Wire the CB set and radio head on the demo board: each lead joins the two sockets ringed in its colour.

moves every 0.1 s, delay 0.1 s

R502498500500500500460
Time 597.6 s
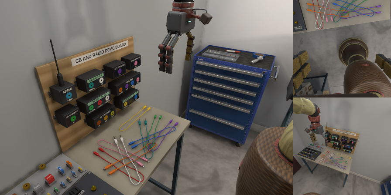C531 R528561410500600500564500577132e627473379

R501503505500500500460
R499510513500501500460
R496519523500503500500
R492527533501506500500
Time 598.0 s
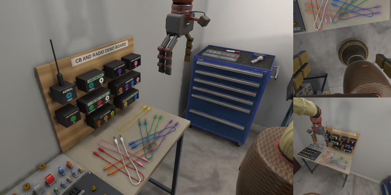C531 R527564413500600500564500577131e625474380

R490534542502512500460
R489539547503517500460
R489541550504521501460
R489542550505523501460
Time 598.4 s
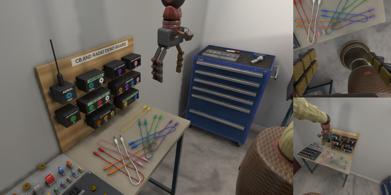C531 R521581433501600502580498560097e611479389

R489541550505524501460
R489541551505525502460
R489541551505525502460
R489542551506525502460
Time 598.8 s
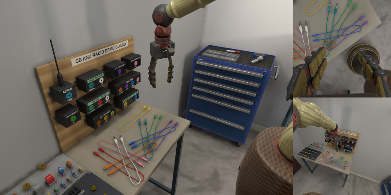C531 R517597451502600507594496533065e601484397

R488542550506524503462
R488542550506524503500
R489542550505525503500
R488543550505525504500
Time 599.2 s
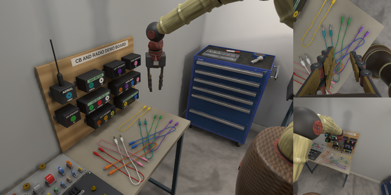C531 R511617474503599513600497495024e586499413

R488544550506524504500
R488544549506524504500
R488544548506523504500
R488544548505520505500
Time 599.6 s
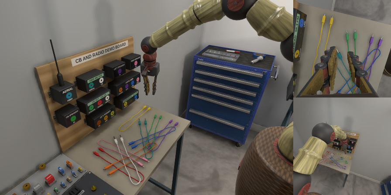C531 R505636495504598518592503462023e576515426

R488545548504515504500
R488546547503510503500
R489546543
R490544536
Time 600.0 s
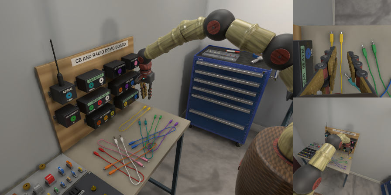C531 R500655514505598519585506448023e568537439

R493537526
R496528515
R498517506
hold
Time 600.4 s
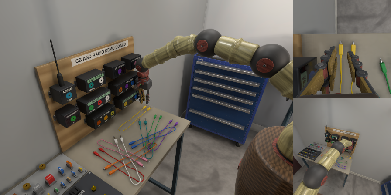C531 R497669521504598520585507448023e565551445

hold
hold
hold
R501499500
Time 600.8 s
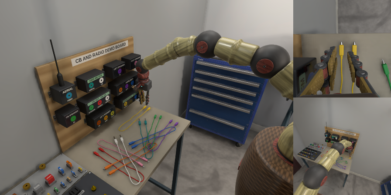C531 R497669521504598521585508448023e565551445

hold
R502497500
hold
hold
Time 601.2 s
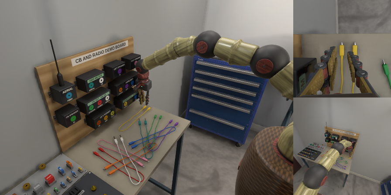C531 R497668521504598521585508448023e565551445

R502498499
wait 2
R501500499500501500500
R500503499
R500507499
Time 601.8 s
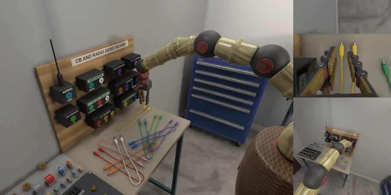C531 R497669521504598521585508447023e565552445

R500510500501500501500
R500512500
R500513499
R500512499500501500500
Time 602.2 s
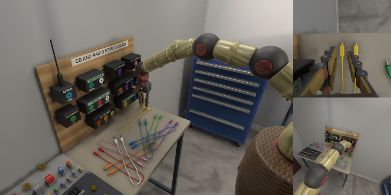C531 R496674521503598521585509447023e564556445

R500511500
R501508500
R501504500
hold
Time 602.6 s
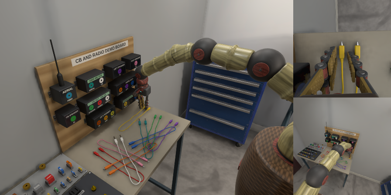C531 R496678522504598521584508447023e563559446

hold
R502500500500500500477
hold
hold
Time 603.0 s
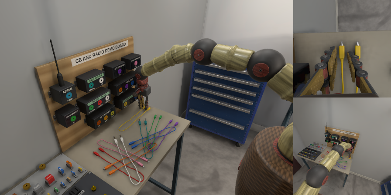C531 R496678522504598521584508447023e563560446

hold
R502500499
hold
hold
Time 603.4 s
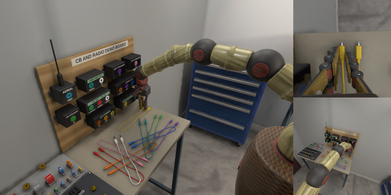C531 R496679522504598521584509447011e563559446

hold
hold
hold
hold
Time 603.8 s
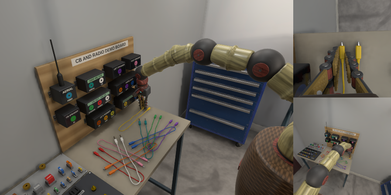C531 R496679522504598521584509447010e563559446

hold
R504491497
R505482494500498500500
R507470489499491500500
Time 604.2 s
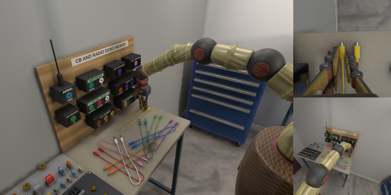C531 R496676521503598521585509447010e564556445

R510465481498481499500
R510465475497468498500
R508468471497458497500
R505472467498453496500
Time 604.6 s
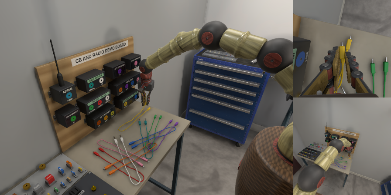C531 R500663512497598519599506485010e569538440

R502476465499451497500
R497478464499451498500
R492481464500451498500
R481486466502452499500
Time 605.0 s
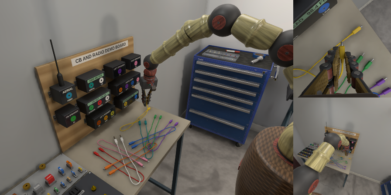C531 R499654497489598515586502551010e573525432

R471492471502456500500
R463501486502471500500
R460507501501486500500
R467508510500495500500
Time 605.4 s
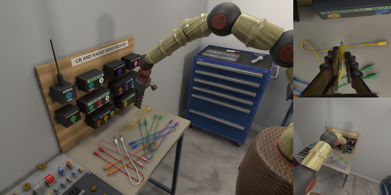C531 R484654490484598511556499583010e567529430

R479504511
R491499507
hold
hold
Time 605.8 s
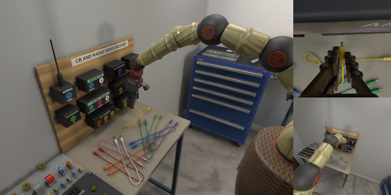C531 R478656493484598511555500584010e564534432

hold
R501499500
hold
R500499501
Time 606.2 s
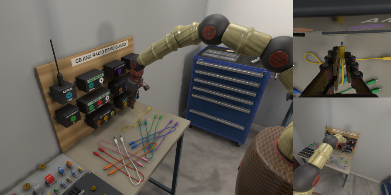C531 R478656493484598511555500584010e564535432

R498499502500500501500
R495499504
R493499506500499501500
R492498506
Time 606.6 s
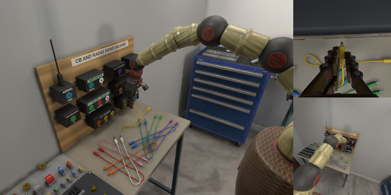C531 R476656495483598511554500584010e563537433

R492498506501500502500
R490496507502500503500
R487496510503500504500
R486496510
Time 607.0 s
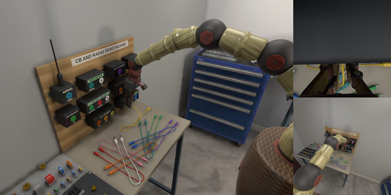C531 R474656496483598511554500584010e562541434

R487495510
R485495511
R484494512503500505500
hold
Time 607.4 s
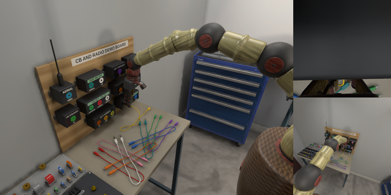C531 R474656496484598510554500584010e560544435

hold
R488495509503500504500
R492497506502500503500
R497498503501500502500
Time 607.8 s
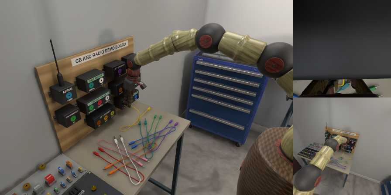C531 R474656496484598511554500584010e561543435

R501499500501500501500
R501499500
R501499500
hold
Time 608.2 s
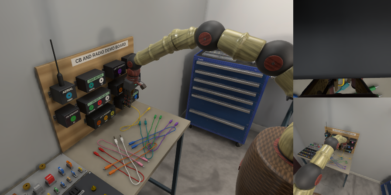C531 R474656496484598511554500584010e561540434

R501499500
hold
R501499500500500500512
hold
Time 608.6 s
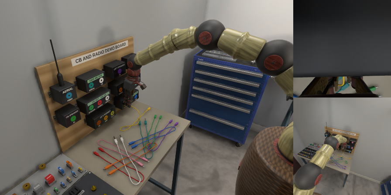C531 R474656496483598511554500584010e562540434

hold
hold
hold
hold
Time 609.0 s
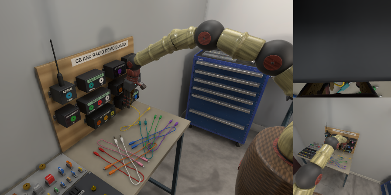C531 R473656496483598511554500584022e562540434

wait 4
R503498500
hold
hold
hold
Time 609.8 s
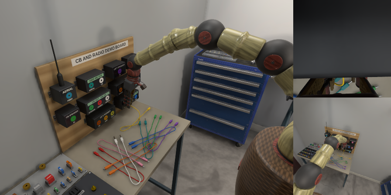C531 R474656496483598511554500584022e562539434

R505491496
R510482492
R517471485
R525466480500501500500
R537464480499504500500
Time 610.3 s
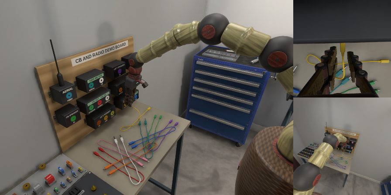C531 R478649492483598511554500584022e567527429

R546468486498510499500
R544485503497524498500
R535505520495538497500
R525522531495546497500
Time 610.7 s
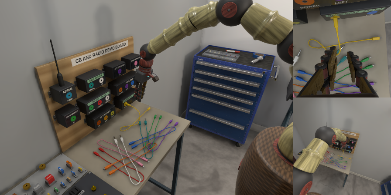C531 R495639489486598513572501570022e575517427

R516527533497548497500
R512527532500549498500
R511526530502549498500
R509526528503548499500
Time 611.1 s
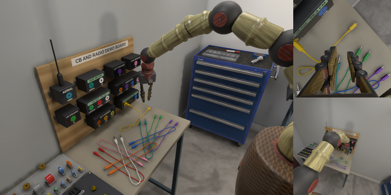C531 R500649501498599513598500517022e572526434

R507529528504546499500
R505533527504537499500
R503535524504526500500
R502530515503514500500
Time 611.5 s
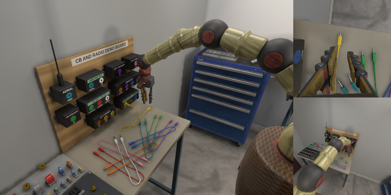C531 R502662513509598515590498456022e567543441

R502521507
R501509501
hold
hold
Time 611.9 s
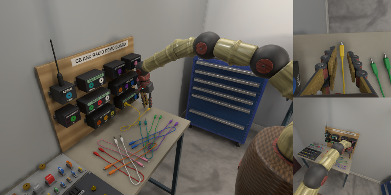C531 R503672517511598516584499445022e565552444

R501499500
hold
hold
hold
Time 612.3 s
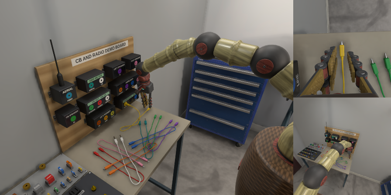C531 R503672517511598516584499446022e565553444

R501498499
hold
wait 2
R502501499500500501500
R502504499
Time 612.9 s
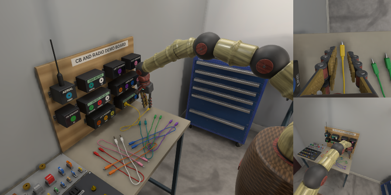C531 R502672517511598516584500446022e565553444

R502509499501501502500
R501512500
R502511499
R502507499500500501500
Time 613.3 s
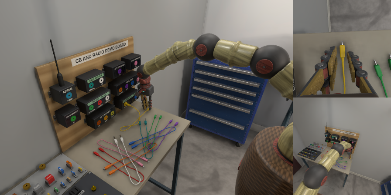C531 R503678517509598517583502445022e565555445

hold
hold
hold
R501499500
R501499500500500500477
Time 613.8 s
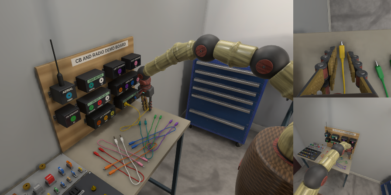C531 R503678517508598517583502445022e565555445

hold
hold
hold
hold
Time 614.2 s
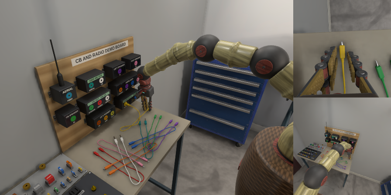C531 R502678517508598517583503445018e565555445

R502499499
hold
hold
hold
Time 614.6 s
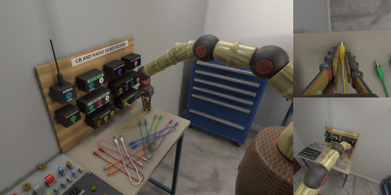C531 R502678517509598517583502445011e565555445

hold
hold
hold
hold
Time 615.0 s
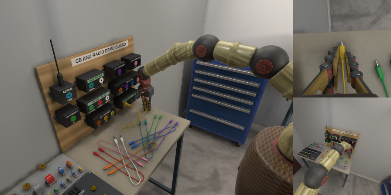C531 R503679517509598517583502445010e565555445

hold
hold
R502498499
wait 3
R502490498
R503481495
R505470486
R508465476500498500500
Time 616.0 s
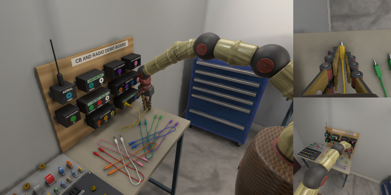C531 R503674516508598517583503445010e566548443

R507462464499489500500
R505464454497480499500
R501469449496471499500
R496475449496465499500
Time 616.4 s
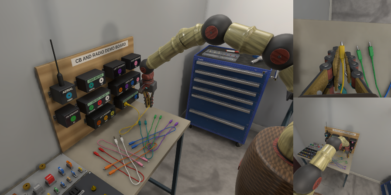C531 R505660500505598517592502462010e570529432

R491480450497462499500
R485483450498461499500
R478486452498460500500
R472490454499460500500
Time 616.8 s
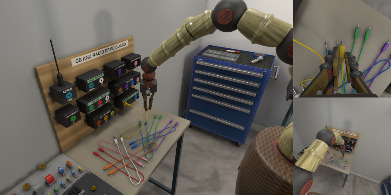C531 R501653479497599516599500514010e572518421

R464494461500461501500
R457499469501461501500
R450503482501463502500
R447507493502467502500
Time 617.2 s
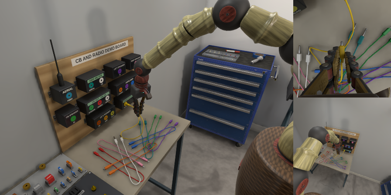C531 R485651464489599512576500564010e566521416

R450508505501477502500
R457507512501488502500
R469505514501495502500
R480502511
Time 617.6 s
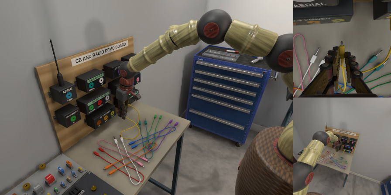C531 R465655466485598510555500583010e557534418

R491499507
R498498503
hold
hold
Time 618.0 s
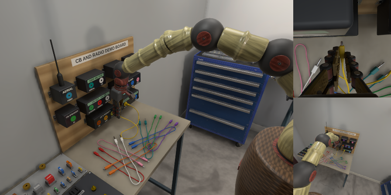C531 R461655469484598511555500584010e555536419

hold
hold
hold
R501498501
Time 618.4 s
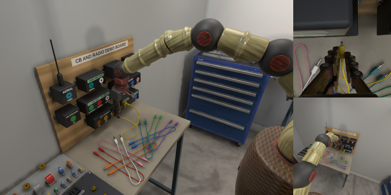C531 R461656469484598511555500584010e555536419

hold
hold
hold
R501499500
R500499501
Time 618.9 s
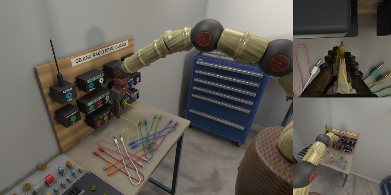C531 R461656469484598511555500584010e555537419

R498499503
R495498505500499500500
R494498506500499501500
R493497506501500502500
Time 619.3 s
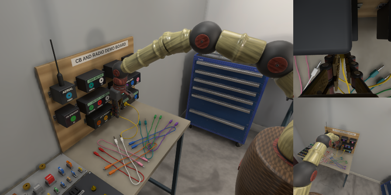C531 R459656470484598510554500584010e554540420

R491496507502500503500
R489496509502500503500
R487495510
R486494510
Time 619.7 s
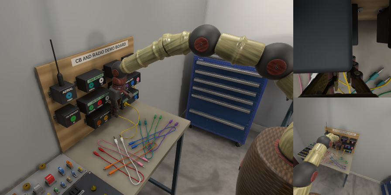C531 R457656471484598510554500584010e553543421

R486494510502500504500
R485494511503500505500
hold
hold
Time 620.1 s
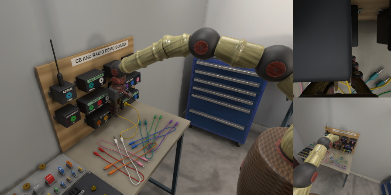C531 R457656471485598510554500584010e552545422

R489495508502500504500
R494496505502500503500
R498497502501500502500
R502498500500500501500
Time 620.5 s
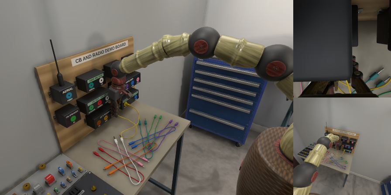C531 R457656471484598510554500584010e552543421

R503498499
hold
hold
R503498500500500500513
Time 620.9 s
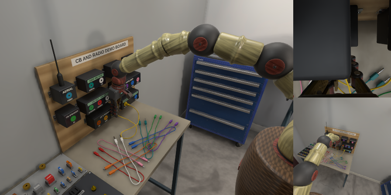C531 R457656471484598510554500584010e553541421

hold
hold
hold
hold
